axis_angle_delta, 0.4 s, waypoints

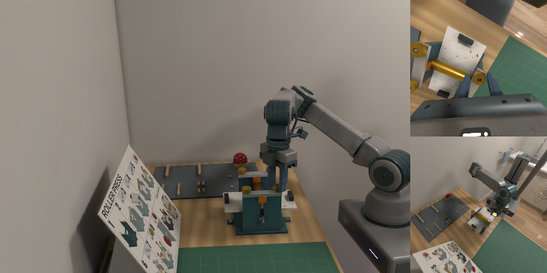R 447 41 164, 0 0 -100, -42 91 0, 35. Base. Camera 790 1139 753, -11 -93 -35, -99 14 -4

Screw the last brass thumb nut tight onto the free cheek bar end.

position: 0.0 0.0 0.0; rotation: 0.00 0.00 1.00 28.9
base: 0.0 0.0 0.0
